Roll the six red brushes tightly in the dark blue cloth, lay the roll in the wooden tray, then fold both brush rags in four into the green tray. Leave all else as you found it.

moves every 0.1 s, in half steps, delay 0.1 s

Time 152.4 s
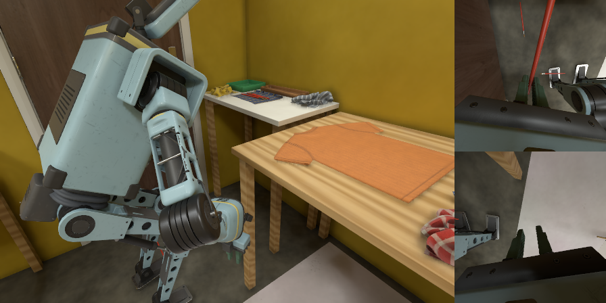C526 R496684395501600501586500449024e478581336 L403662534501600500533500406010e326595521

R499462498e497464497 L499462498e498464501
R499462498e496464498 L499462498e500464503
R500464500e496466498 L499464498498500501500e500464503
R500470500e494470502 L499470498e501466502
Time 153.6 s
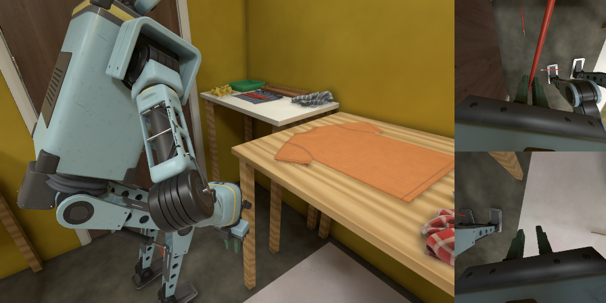C526 R495672394501600501586500449024e476570336 L402649534501600500533500406010e326583522

B517500500
B531500500
B540500500
R504500502498500501500 B537500499
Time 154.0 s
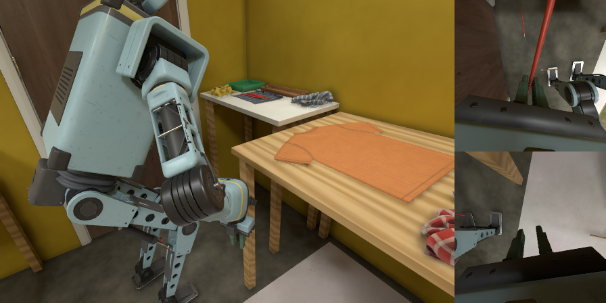C526 R504672401501600501586500449024e485570343 L411649541501600500533500406010e335583529

B523500499
hold
hold
hold
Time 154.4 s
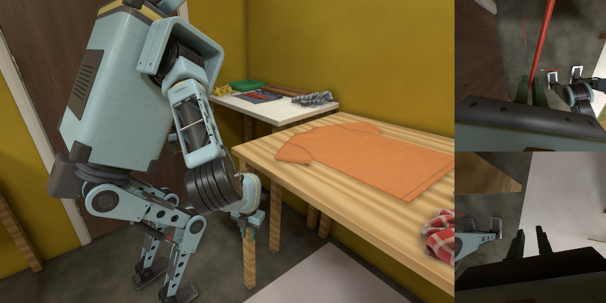C526 R509672405500600500586500449024e490570347 L416649545500600500533500406010e340583533

R500500500
hold
R500500500
hold
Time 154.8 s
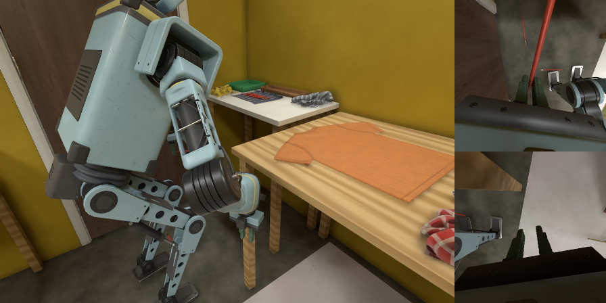C526 R508672405500600500586500449024e489570346 L416649545501600500533500406010e340583533

hold
L515492503500508500500
L535484507500516500500
L556474511500526500500
